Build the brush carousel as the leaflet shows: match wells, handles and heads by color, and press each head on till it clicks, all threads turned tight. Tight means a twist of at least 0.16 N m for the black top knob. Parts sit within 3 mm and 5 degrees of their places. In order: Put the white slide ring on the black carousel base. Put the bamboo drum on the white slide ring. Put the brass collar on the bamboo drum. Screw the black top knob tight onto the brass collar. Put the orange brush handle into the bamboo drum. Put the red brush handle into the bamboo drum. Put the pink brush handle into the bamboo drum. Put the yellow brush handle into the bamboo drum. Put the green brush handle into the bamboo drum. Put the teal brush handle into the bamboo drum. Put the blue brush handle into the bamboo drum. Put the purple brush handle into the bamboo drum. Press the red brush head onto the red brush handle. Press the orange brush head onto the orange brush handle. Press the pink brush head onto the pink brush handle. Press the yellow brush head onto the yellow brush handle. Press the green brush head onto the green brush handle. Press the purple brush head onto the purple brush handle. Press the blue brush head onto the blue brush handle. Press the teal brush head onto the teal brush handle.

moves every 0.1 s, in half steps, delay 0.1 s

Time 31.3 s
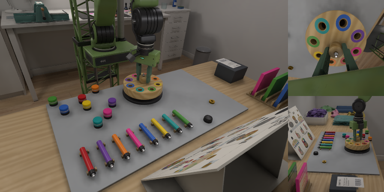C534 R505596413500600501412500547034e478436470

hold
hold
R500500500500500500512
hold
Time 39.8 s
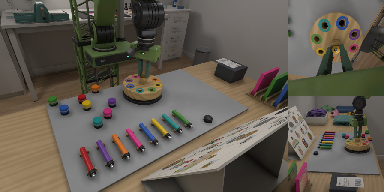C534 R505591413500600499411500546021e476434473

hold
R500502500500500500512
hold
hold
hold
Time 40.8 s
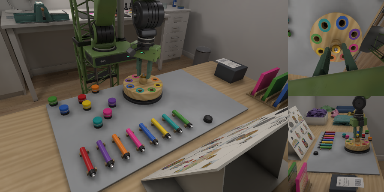C534 R505590413500600499411500546033e476433475

R554482464500488500504
R571502452500484500500
R579516447500480500505
R584524442500480500500
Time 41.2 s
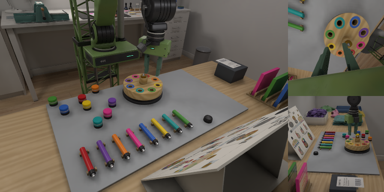C534 R513584407500600499408500539037e480434473

R582524444500480500503
R582524444500480500500
R582524442500480500500
R582522444500480498500
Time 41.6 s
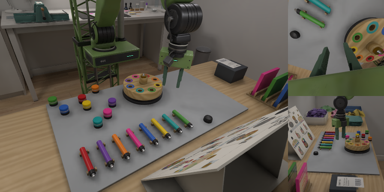C534 R534590393499600500403499523043e492445463

R582522444500480498505
R582524442500480498500
R582524444500480498500
R575522449498482498500
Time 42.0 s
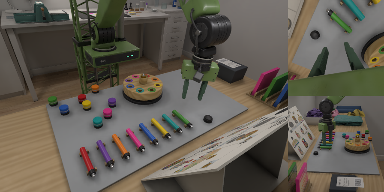C534 R552595380499600501400499507048e504457454

R566524456498484500500
R541526473500490500500
R519526486500496498500
R504514496
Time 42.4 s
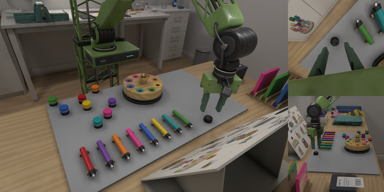C534 R566600371499600501400499495048e513468447

R502506498
R500502500
hold
hold
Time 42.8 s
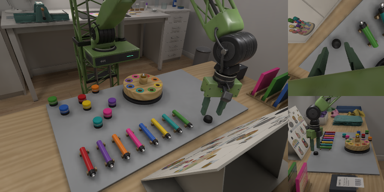C534 R567603371500600500400500495048e514470446

hold
hold
R500518500500500500497
R498536500500500500494
R498542500
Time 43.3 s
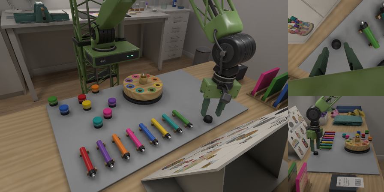C534 R567605371500600500400500495043e514470445

R498534502
R500520502
hold
hold
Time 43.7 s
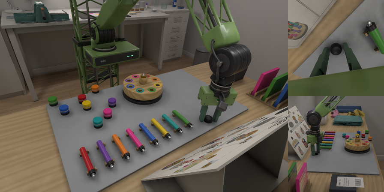C534 R567611371500600500400500495042e515474443

R500500500500500500460
R500500500500500500460
R500500500500500500461
hold
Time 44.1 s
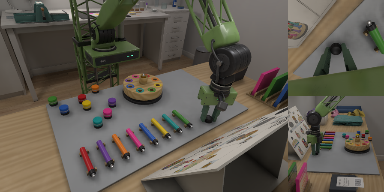C534 R567611371500600500400500495031e515473443

hold
hold
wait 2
R494478503
R487458508
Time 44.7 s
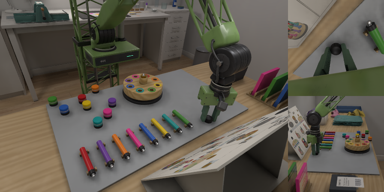C534 R566611371500600500400500495031e515474443

R463454526
R438464543
R425462551
R423462553
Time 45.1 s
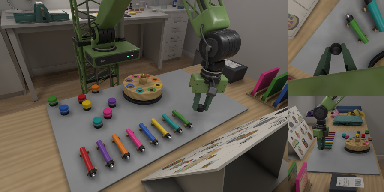C534 R556601378500600500400500495031e509464449

R423464553
R421462553
R421462553
R423464553
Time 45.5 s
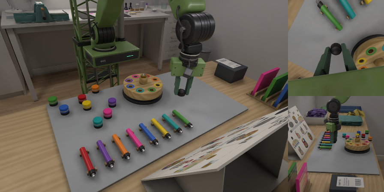C534 R539593390500600500400500495031e497450458

R423464553
R423462553
R421462553
R423464551
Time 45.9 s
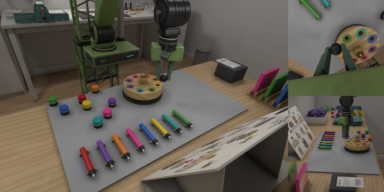C534 R524586400500600500400500495031e485438469

R429466548
R438472541
R459490527
R479508512
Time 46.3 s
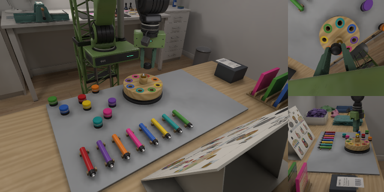C534 R507578412500600500400500495031e474429480

R492510505
R496504504
hold
hold
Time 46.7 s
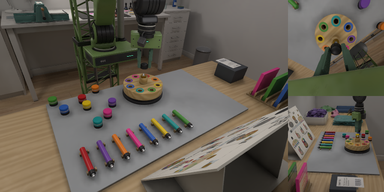C534 R505580413500600500400500495031e472429481

hold
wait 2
R500518500
R500532500
R500530498
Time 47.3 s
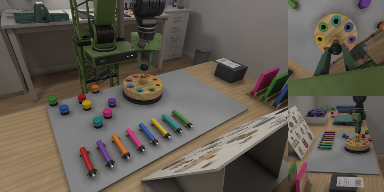C534 R505583413500600500400500495031e473430480

R500520500
R500516500
R500512500
R500508500
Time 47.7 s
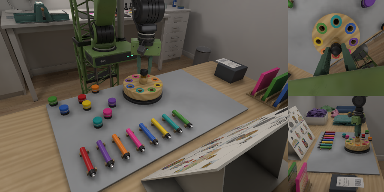C534 R505587413500600500400500495031e475432476

hold
hold
R500504500500534500500
R500504500500568500500
R500504500500580500500
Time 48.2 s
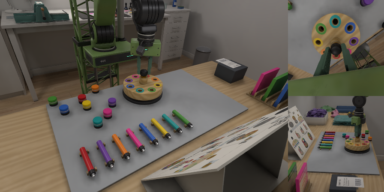C534 R505587413500600500400500506031e475432476

R500504500500582500500
R500504500500582500500
R500502500500582500500
R500502500500582500500
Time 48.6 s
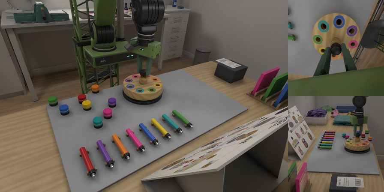C534 R505587413500600500417500556031e475432476

R500502500500580500500
R500502500500580500500
R500502500500582500500
R500502500500582500500
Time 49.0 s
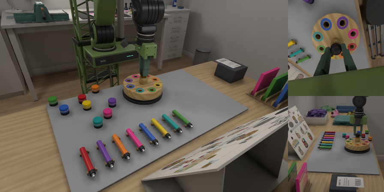C534 R505587413500600500473500596031e475432476

R500502500500582500500
R500502500500582500500
R500502500500580500500
R500502500500580500500
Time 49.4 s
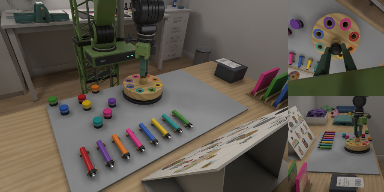C534 R505587413500600500535500594031e475432476

R500502498500582500500
R500502498500582500500
R500502498500582500500
R500502498500582500500
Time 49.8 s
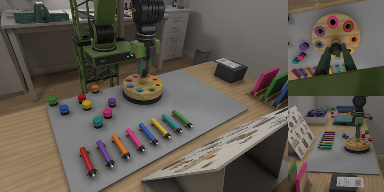C534 R505587413500600500578500562031e475432476

R500502498500580500500
R500502498500580500500
R500502498500582500500
R500502498500582500500
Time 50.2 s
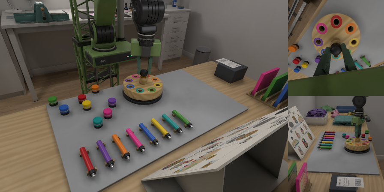C534 R505587413500600500600500505031e475432476

R500502498500582500500
R500502498500582500500
R500502498500580500500
R500502498500580500500
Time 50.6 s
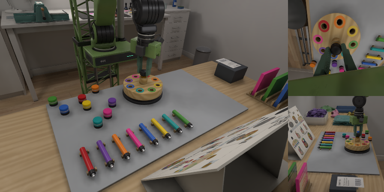C534 R505587413500600500584500445031e475432476

R500502498500582500500
R500502498500582500500
R500502498500582500500
R500502498500582500500
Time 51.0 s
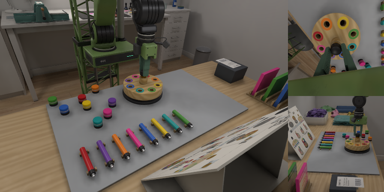C534 R505587413500600500528500404031e475432476

R500502500500580500500
R500502500500580500500
R500502500500582500500
R500502500500582500500
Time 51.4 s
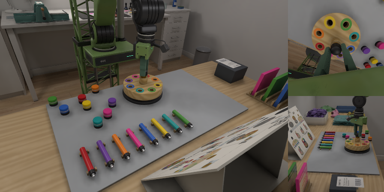C534 R505587413500600500467500406031e475432476

R500502500500576500500
R500502500500546500500
R500502500500516500500
hold
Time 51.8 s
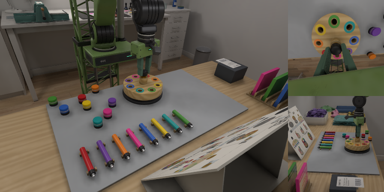C534 R505588413500600500425500434031e475432476

hold
R500502500500500500511
hold
hold
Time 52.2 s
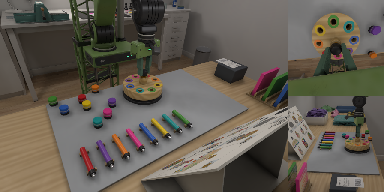C534 R505588413500600500424500435035e475432476

hold
R500500500500496500500
R500498500500484500500
R500498500500470500500
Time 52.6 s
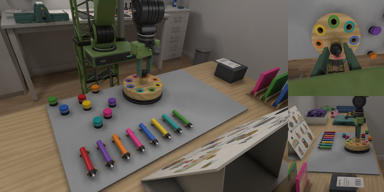C534 R505588413500600500426500433042e475432475

R500498500500448500500
R500500500500428500500
R500500500500422500500
R500500500500422500500
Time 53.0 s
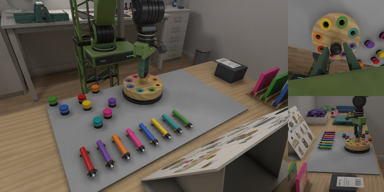C534 R505587413500600500462500407042e475432476

R500500500500420500500
R500500500500420500500
R500500500500420500500
R500500500500420500500
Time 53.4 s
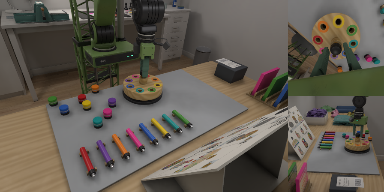C534 R505587413500600500523500403042e475432476

R500500500500420500500
R500500500500420500500
R500500500500420500500
R500500500500422500500
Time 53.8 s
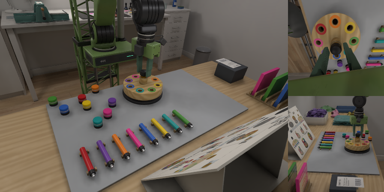C534 R505587413500600500570500429042e475432476

R500500500500422500500
R500500500500420500500
R500500500500420500500
R500500500500420500500
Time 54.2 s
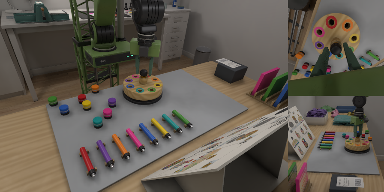C534 R505587413500600500600500491042e475432476

R500500500500420500500
R500500500500420500500
R500500500500420502500
R500500500500420502500
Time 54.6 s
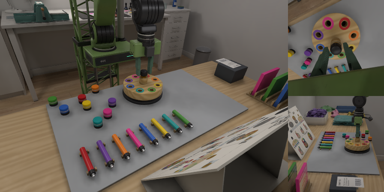C534 R505587413500600500586500550042e475432476

R500500500500420500500
R500500500500422500500
R500500500500422500500
R500500500500420500500
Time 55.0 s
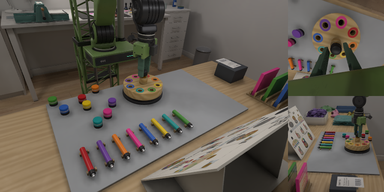C534 R505587413500600500548500588042e475432476

R500500500500420500500
R500500500500420500500
R500500500500420500500
R500500500500420500500
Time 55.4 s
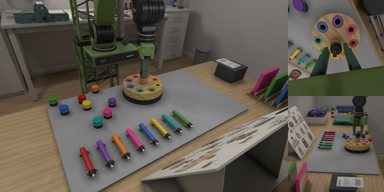C534 R505587413500600500488500599042e475432476

R500500500500420500500
R500500500500420500500
R500500500500422500500
R500500500500426500500
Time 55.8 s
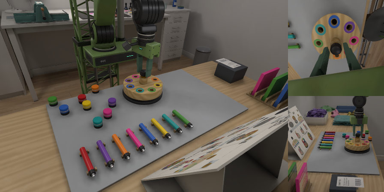C534 R505587413500600500427500568042e475432476

R500500500500454500500
hold
hold
R500500500500500500460
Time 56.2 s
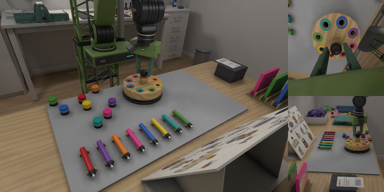C534 R505587413500600500411500545042e475432476

R500500500500500500460
R500500500500500500460
R500500500500500500467
hold
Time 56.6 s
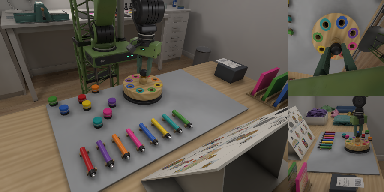C534 R505587413500600500411500545031e475432476

hold
R500500500500506500500
R500500500500534500500
R500500500500564500500
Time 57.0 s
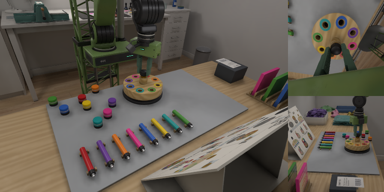C534 R505587413500600500412500547031e475432476

R500500500500576500500
R500500500500578500500
R500500500500578500500
R500500500500578500500
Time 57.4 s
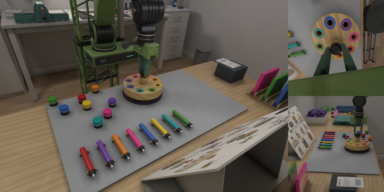C534 R505587413500600500455500589031e475432476

R500500500500578500500
R500500500500578500500
R500500500500578500500
R500500500500578500500
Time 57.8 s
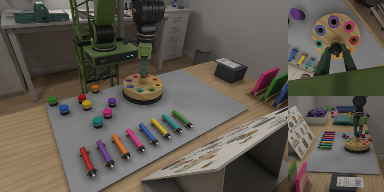C534 R505587413500600500514500599031e475432476

R500500500500578500500
R500500498500578500500
R500500498500578500500
R500500498500578500500
